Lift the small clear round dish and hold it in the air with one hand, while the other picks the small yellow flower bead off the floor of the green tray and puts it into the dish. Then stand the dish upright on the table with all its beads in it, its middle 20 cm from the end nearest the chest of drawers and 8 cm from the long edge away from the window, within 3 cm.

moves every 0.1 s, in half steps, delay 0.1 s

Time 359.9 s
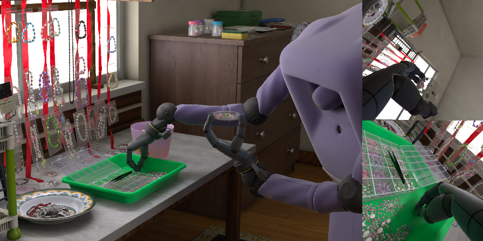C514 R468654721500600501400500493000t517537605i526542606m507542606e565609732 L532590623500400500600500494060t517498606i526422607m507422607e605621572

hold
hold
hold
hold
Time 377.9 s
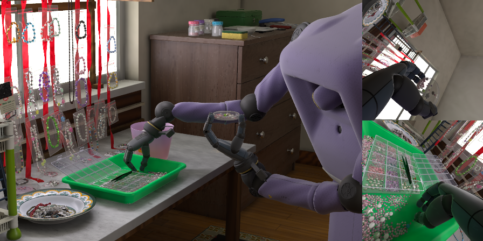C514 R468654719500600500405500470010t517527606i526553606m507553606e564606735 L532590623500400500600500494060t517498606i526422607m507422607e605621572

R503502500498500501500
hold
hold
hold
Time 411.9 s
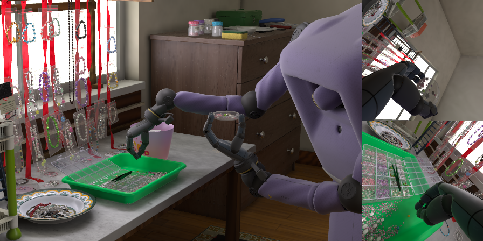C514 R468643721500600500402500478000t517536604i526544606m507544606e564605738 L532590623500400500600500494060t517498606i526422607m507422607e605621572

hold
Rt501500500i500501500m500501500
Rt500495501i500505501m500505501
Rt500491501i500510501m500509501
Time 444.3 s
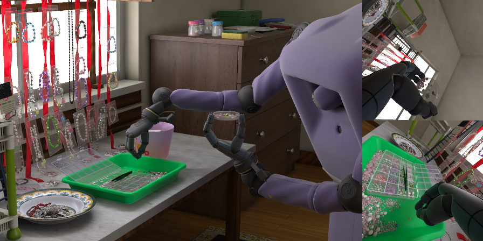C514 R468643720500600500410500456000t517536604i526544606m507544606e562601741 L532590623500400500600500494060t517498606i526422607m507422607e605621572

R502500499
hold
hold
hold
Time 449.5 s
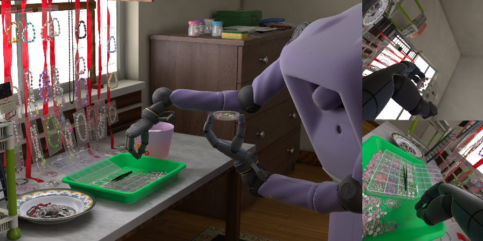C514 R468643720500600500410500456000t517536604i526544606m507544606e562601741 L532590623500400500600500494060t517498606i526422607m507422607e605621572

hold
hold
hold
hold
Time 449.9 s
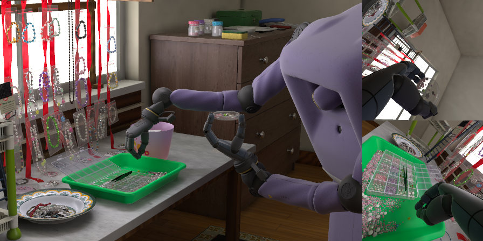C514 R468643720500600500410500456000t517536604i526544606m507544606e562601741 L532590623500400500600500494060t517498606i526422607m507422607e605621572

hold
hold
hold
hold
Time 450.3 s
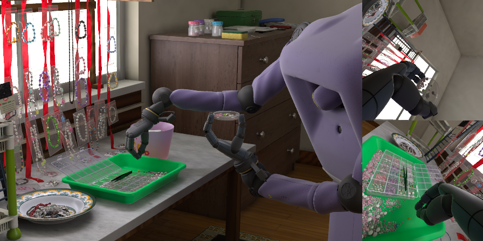C514 R468643720500600500410500456000t517536604i526544606m507544606e562601741 L532590623500400500600500494060t517498606i526422607m507422607e605621572

hold
hold
hold
hold
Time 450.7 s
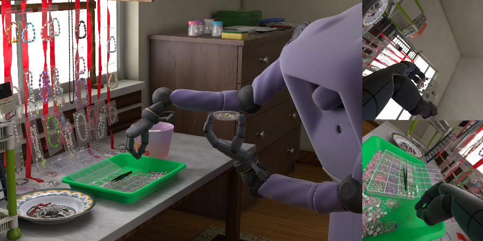C514 R468643720500600500410500456000t517536604i526544606m507544606e562601741 L532590623500400500600500494060t517498606i526422607m507422607e605621572

hold
hold
hold
hold
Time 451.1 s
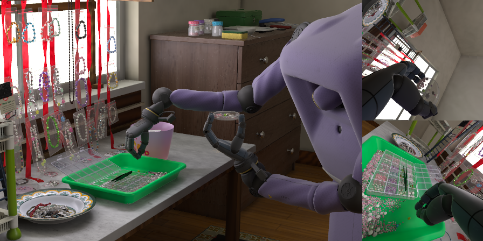C514 R468643720500600500410500456000t517536604i526544606m507544606e562601741 L532590623500400500600500494060t517498606i526422607m507422607e605621572

hold
hold
hold
hold
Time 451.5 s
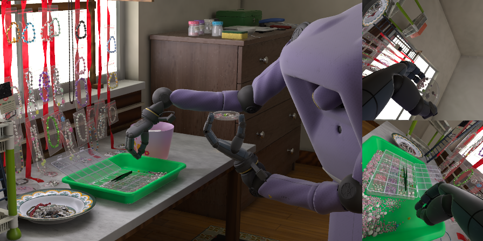C514 R468643720500600500410500456000t517536604i526544606m507544606e562601741 L532590623500400500600500494060t517498606i526422607m507422607e605621572

hold
hold
hold
hold
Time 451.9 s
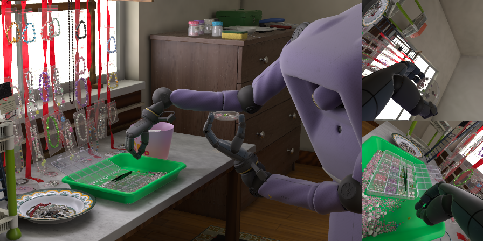C514 R468643720500600500410500456000t517536604i526544606m507544606e562601741 L532590623500400500600500494060t517498606i526422607m507422607e605621572

hold
hold
hold
hold
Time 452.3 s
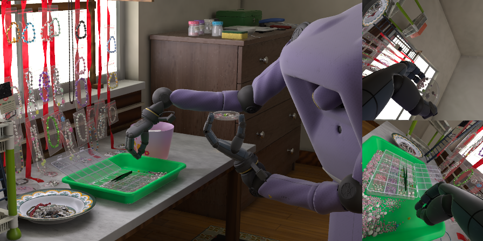C514 R468643720500600500410500456000t517536604i526544606m507544606e562601741 L532590623500400500600500494060t517498606i526422607m507422607e605621572

hold
hold
hold
hold
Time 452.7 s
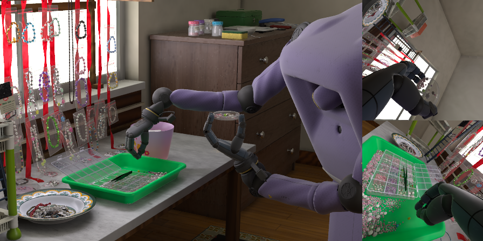C514 R468643720500600500410500456000t517536604i526544606m507544606e562601741 L532590623500400500600500494060t517498606i526422607m507422607e605621572

hold
hold
hold
hold
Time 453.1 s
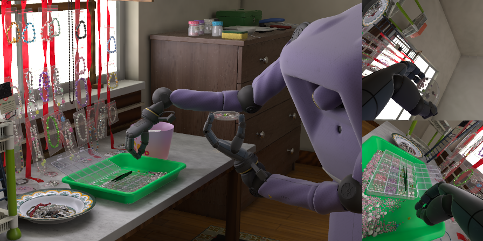C514 R468643720500600500410500456000t517536604i526544606m507544606e562601741 L532590623500400500600500494060t517498606i526422607m507422607e605621572

hold
hold
hold
hold
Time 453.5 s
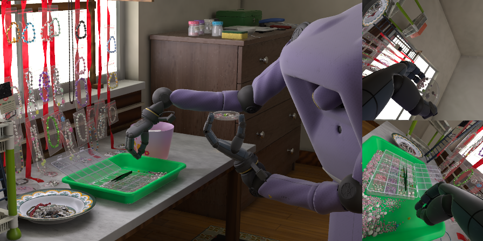C514 R468643720500600500410500456000t517536604i526544606m507544606e562601741 L532590623500400500600500494060t517498606i526422607m507422607e605621572

hold
hold
hold
hold
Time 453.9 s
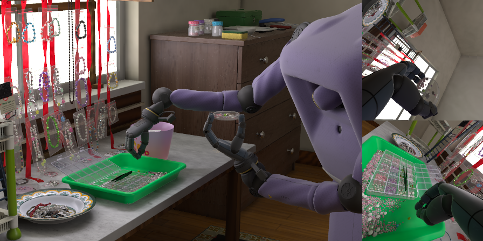C514 R468643720500600500410500456000t517536604i526544606m507544606e562601741 L532590623500400500600500494060t517498606i526422607m507422607e605621572

hold
hold
hold
hold
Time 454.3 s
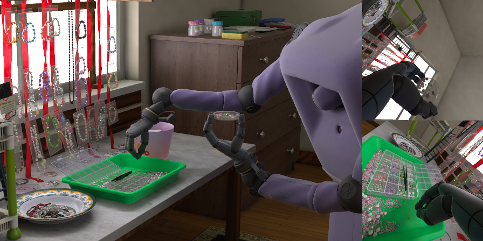C514 R468643720500600500410500456000t517536604i526544606m507544606e562601741 L532590623500400500600500494060t517498606i526422607m507422607e605621572

hold
hold
hold
hold
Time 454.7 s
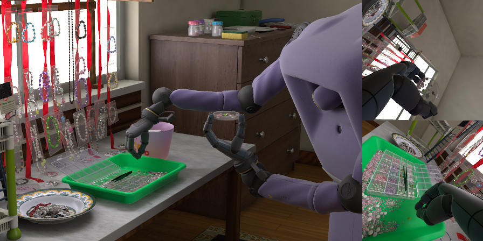C514 R468643720500600500410500456000t517536604i526544606m507544606e562601741 L532590623500400500600500494060t517498606i526422607m507422607e605621572

hold
hold
hold
hold
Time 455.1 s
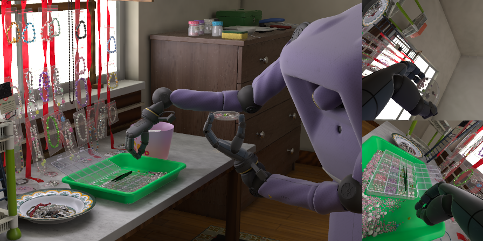C514 R468643720500600500410500456000t517536604i526544606m507544606e562601741 L532590623500400500600500494060t517498606i526422607m507422607e605621572

hold
hold
hold
R502500499500526500500
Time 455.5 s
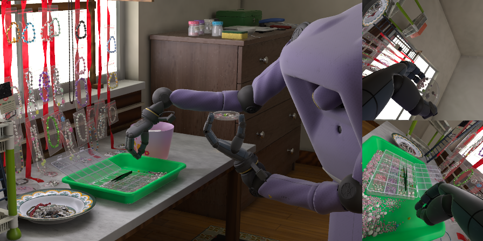C514 R468643720500600500410500456000t517536604i526544606m507544606e562601741 L532590623500400500600500494060t517498606i526422607m507422607e605621572

R502500499500556500500t500499500i500501500m500499500
R503500498500574500500t500494500i500506501m500504500
R502500499502584499500t500490500i500510501m500508500
R500502500502594499500t500490501i500510501m500508500
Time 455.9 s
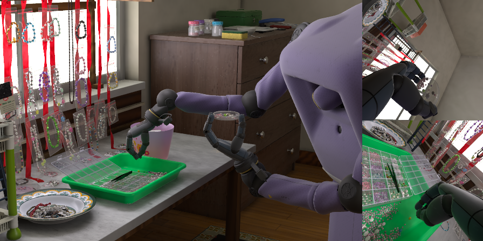C514 R468643720500600500400500496000t517533604i526546606m507546606e565604739 L532590623500400500600500494060t517498606i526422607m507422607e605621572

R500500500502602499500t500494501
R502500499502606499500
R500500500502608499500i500501500
R500504500500590500500t500501500
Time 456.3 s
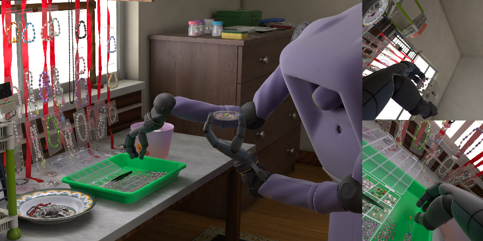C514 R468643721500600500425501566012t517526605i526554607m507554607e562611724 L532590623500400500600500494060t517498606i526422607m507422607e605621573

R500508500496558501500
R501512502492538499500
R501514502490530500500
R500514500491526502500t500501501
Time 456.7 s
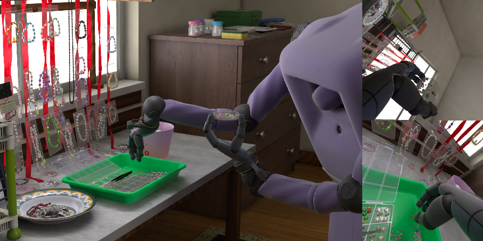C514 R468645721499600495459504591011t517526605i526553607m507553607e555611713 L532590623500400500600500494060t517498606i526422607m507422607e605621573

R501510502493522500500
R500506500496514501500
R500502500498506501500
hold
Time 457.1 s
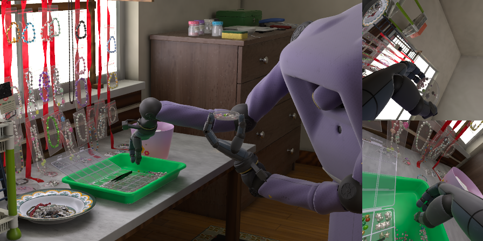C514 R468647721498600491471508595010t517527606i526553607m507553607e553610709 L532590623500400500600500494060t517498606i526422607m507422607e605621572

hold
hold
hold
hold
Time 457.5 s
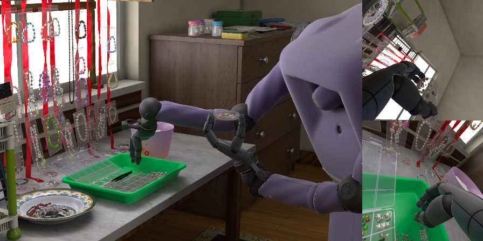C514 R468647721498600491472508596010t517527606i526553607m507553607e553610709 L532590623500400500600500494060t517498606i526422607m507422607e605621573

hold
hold
hold
hold
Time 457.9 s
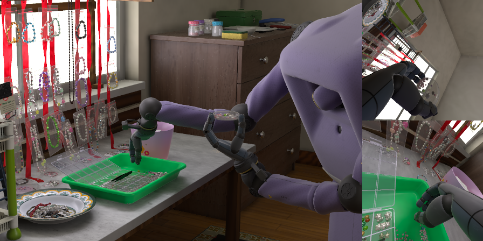C514 R468647721498600491472508596010t517527606i526553607m507553607e553610709 L532590623500400500600500494060t517498606i526422607m507422607e605621573

hold
hold
hold
hold
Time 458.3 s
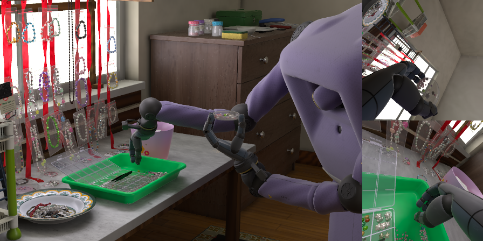C514 R468647721498600491472508596010t517527606i526553607m507553607e553610709 L532590623500400500600500494060t517498606i526422607m507422607e605621573

hold
hold
hold
hold
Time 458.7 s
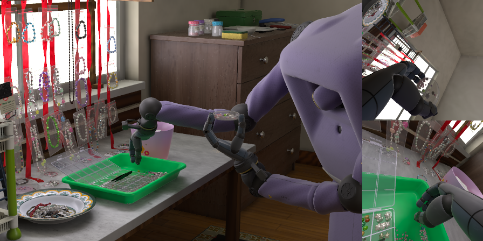C514 R468647721498600491472508596010t517527606i526553607m507553607e553610709 L532590623500400500600500494060t517498606i526422607m507422607e605621573

hold
hold
hold
hold
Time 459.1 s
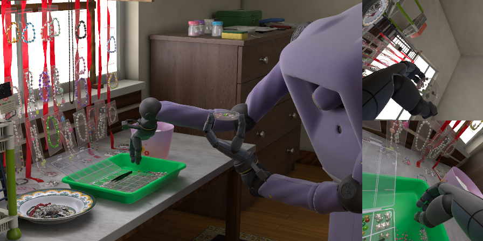C514 R468647721498600491472508596010t517527606i526553607m507553607e553610709 L532590623500400500600500494060t517498606i526422607m507422607e605621573

hold
hold
hold
hold
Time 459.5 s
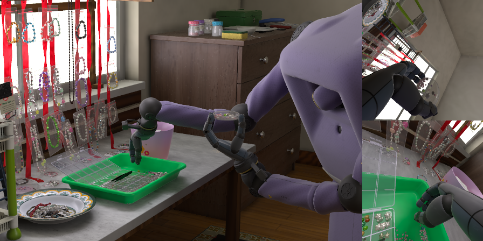C514 R468647721498600491472508596010t517527606i526553607m507553607e553610709 L532590623500400500600500494060t517498606i526422607m507422607e605621573

hold
hold
hold
hold
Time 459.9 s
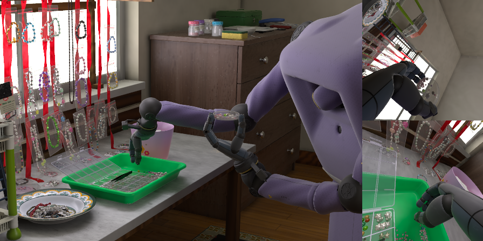C514 R468647721498600491472508596010t517527606i526553607m507553607e553610709 L532590623500400500600500494060t517498606i526422607m507422607e605621573

hold
R503506500
R503514500
R503522500
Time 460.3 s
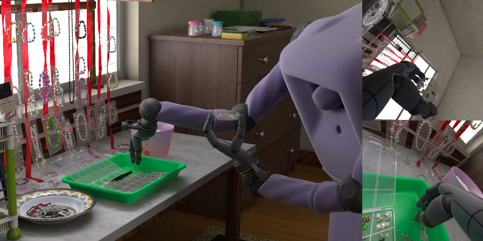C514 R468648721498600491472508596010t517527606i526553607m507553607e553610709 L532590623500400500600500494060t517498606i526422607m507422607e605621573

R502526499
R502522499
R502514499
R503510500
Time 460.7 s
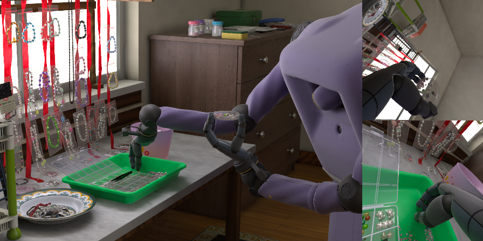C514 R468652721498600491471508595010t517527606i526553607m507553607e553610709 L532590623500400500600500494060t517498606i526422607m507422607e605621573

R503508500497502500500
hold
R501502502
hold
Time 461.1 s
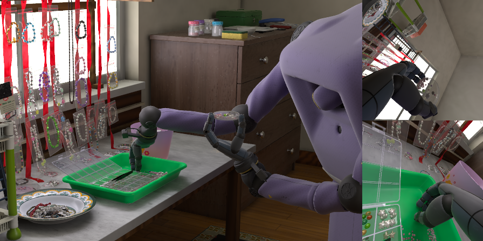C514 R468654721498599490472509596010t517527606i526553607m507553607e553610708 L532590623500400500600500494060t517498606i526422607m507422607e605621573

hold
hold
hold
hold
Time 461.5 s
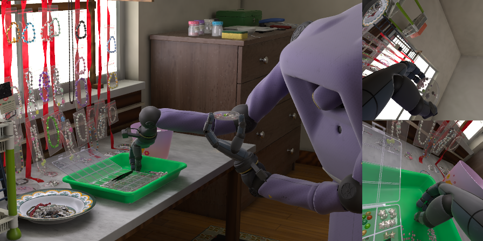C514 R468654721498599490472509596010t517527606i526553607m507553607e553610708 L532590623500400500600500494060t517498606i526422607m507422607e605621573

hold
hold
hold
hold
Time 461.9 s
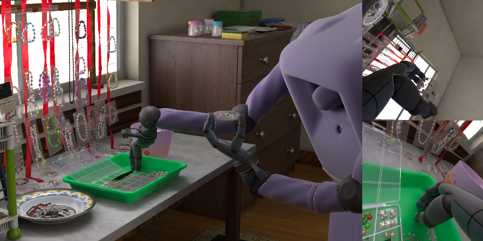C514 R468654721498599490472509596010t517527606i526553607m507553607e553610709 L532590623500400500600500494060t517498606i526422607m507422607e605621573

hold
hold
hold
hold
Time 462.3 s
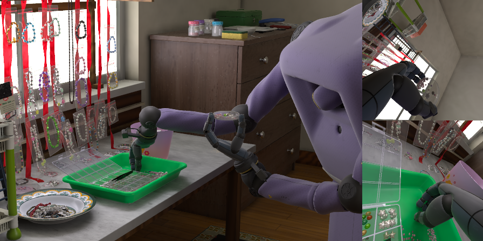C514 R468654721498599490472509596010t517527606i526553607m507553607e553610709 L532590623500400500600500494060t517498606i526422607m507422607e605621573

hold
hold
hold
hold
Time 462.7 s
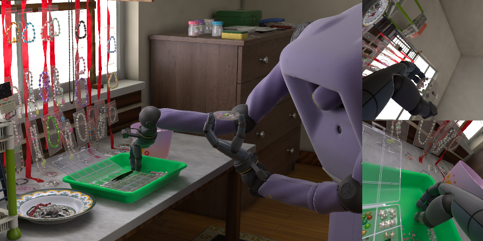C514 R468654721498599490472509596010t517527606i526553607m507553607e553610709 L532590623500400500600500494060t517498606i526422607m507422607e605621573

hold
hold
hold
Rm500500499
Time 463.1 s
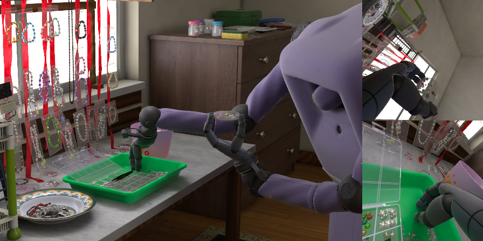C514 R468654721498599490472509596010t517527606i526553607m507553607e553610709 L532590623500400500600500494060t517498606i526422607m507422607e605621573

hold
hold
hold
hold
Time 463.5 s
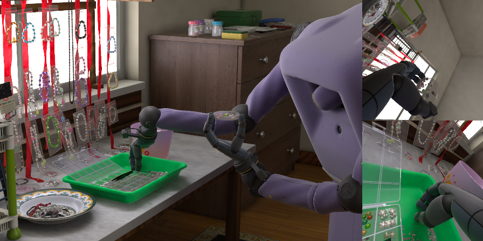C514 R468654721498599490472509596010t517527606i526553606m507553606e553610709 L532590623500400500600500494060t517498606i526422607m507422607e605621573

hold
hold
Rm500501500
hold
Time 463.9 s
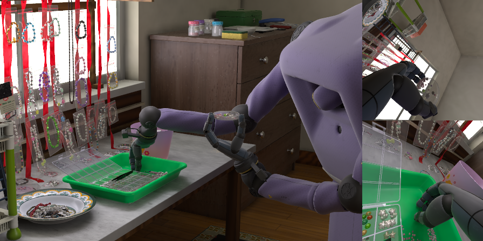C514 R468654721498599490472509596010t517527606i526553606m507553606e553610709 L532590623500400500600500494060t517498606i526422607m507422607e605621573

hold
hold
hold
hold
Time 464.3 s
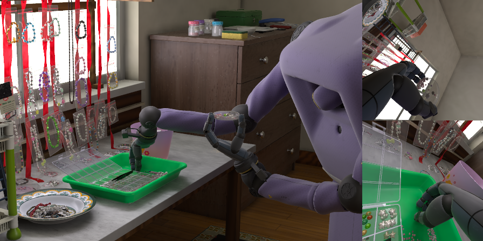C514 R468654721498599490472509596010t517527606i526553606m507553606e553610709 L532590623500400500600500494060t517498606i526422607m507422607e605621573

hold
hold
hold
hold
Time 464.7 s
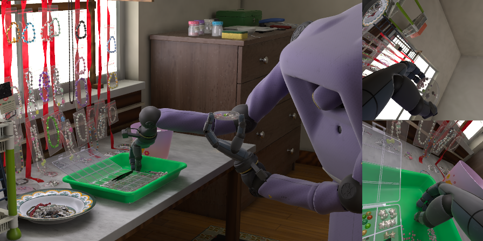C514 R468654721498599490472509596010t517527606i526553606m507553606e553610709 L532590623500400500600500494060t517498606i526422607m507422607e605621573

R502500499501494502500
R503500500501488502500
R503500500500482500500
R504500502498478501500
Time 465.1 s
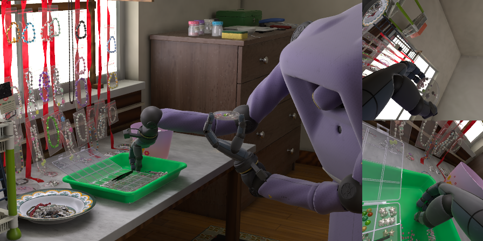C514 R468654721498599490467509594010t517527606i526554606m507554606e554611709 L532590623500400500600500494060t517498606i526422607m507422607e605621573

R504500502497482502500
R504500502497488502500m500500501
R503502500
hold
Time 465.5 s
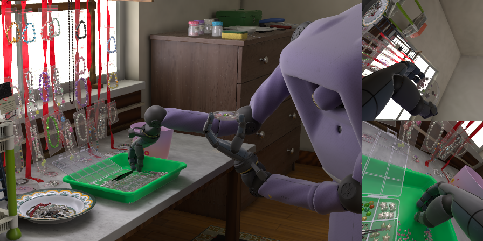C514 R468654722498599488456510589010t517527606i526553607m507553607e557612712 L532590623500400500600500494060t517498606i526422607m507422607e605621573

hold
R502502499
Rm500501500
hold
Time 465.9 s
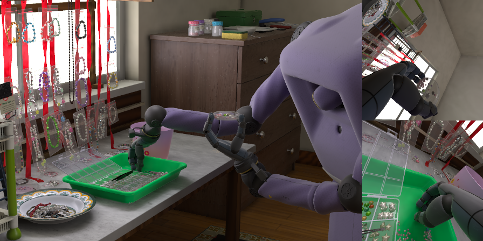C514 R468654722498599488456510589010t517527606i526553607m507553607e557612712 L532590623500400500600500494060t517498606i526422607m507422607e605621573

hold
hold
hold
hold
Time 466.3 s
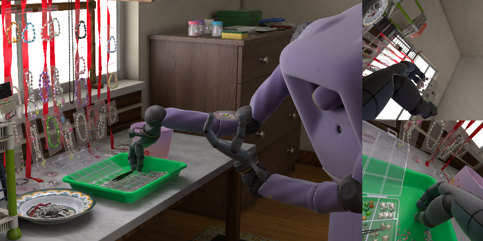C514 R468654722498599488456510589010t517527606i526553606m507553606e557612712 L532590623500400500600500494060t517498606i526422607m507422607e605621573

hold
hold
hold
hold
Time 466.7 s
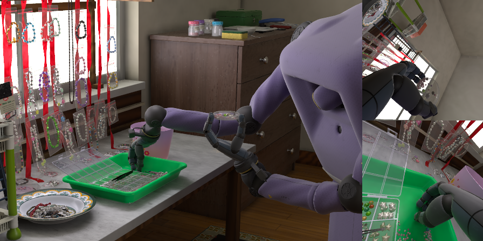C514 R468654722498599488456510589010t517527606i526553606m507553606e557612712 L532590623500400500600500494060t517498606i526422607m507422607e605621573

hold
hold
hold
hold
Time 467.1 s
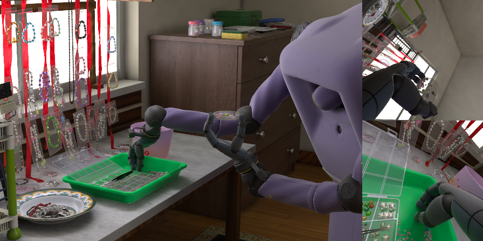C514 R468654722498599488456510589010t517527606i526553606m507553606e557612712 L532590623500400500600500494060t517498606i526422607m507422607e605621573

hold
hold
hold
hold
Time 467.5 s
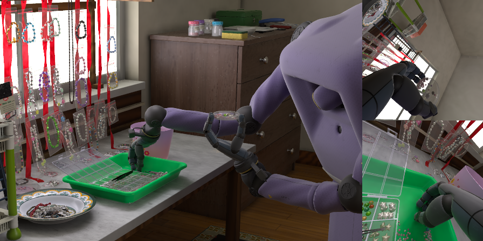C514 R468654722498599488456510589010t517527606i526553606m507553606e557612712 L532590623500400500600500494060t517498606i526422607m507422607e605621573

hold
hold
hold
hold
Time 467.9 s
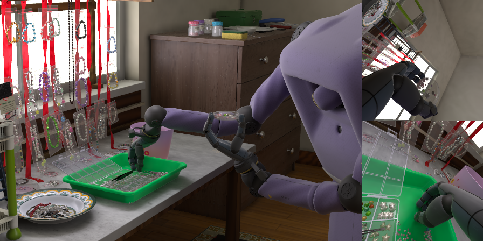C514 R468654722498599488456510589010t517527606i526553606m507553606e557612712 L532590623500400500600500494060t517498606i526422607m507422607e605621573

hold
hold
hold
hold
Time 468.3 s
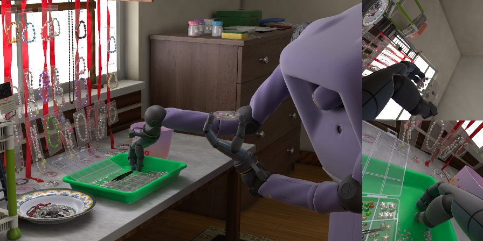C514 R468654722498599488456510589010t517527606i526553606m507553606e557612712 L532590623500400500600500494060t517498606i526422607m507422607e605621573

hold
hold
hold
hold
